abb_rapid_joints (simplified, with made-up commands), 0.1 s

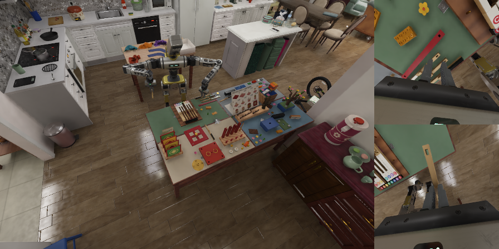R joints 106 69 -90 123 102 -99 55, 350 -270 282, 0 0 -100, 0 -100 0, 8. L joints 90 76 -109 123 79 -74 3, 338 310 109, 1 0 -100, -72 -70 0, 21. Torso joints 455. Base. Camera 1677 -149 1407, -59 12 -80, 17 99 3
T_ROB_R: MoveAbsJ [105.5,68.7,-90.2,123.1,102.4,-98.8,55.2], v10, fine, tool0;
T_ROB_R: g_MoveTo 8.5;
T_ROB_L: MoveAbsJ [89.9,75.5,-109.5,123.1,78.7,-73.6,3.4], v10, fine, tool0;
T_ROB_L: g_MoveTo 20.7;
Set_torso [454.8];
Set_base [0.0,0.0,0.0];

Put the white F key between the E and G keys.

T_ROB_R: g_MoveTo 0.0;
T_ROB_L: MoveAbsJ [88.9,84.1,-110.0,122.4,78.1,-72.1,-22.9], v400, fine, tool0;
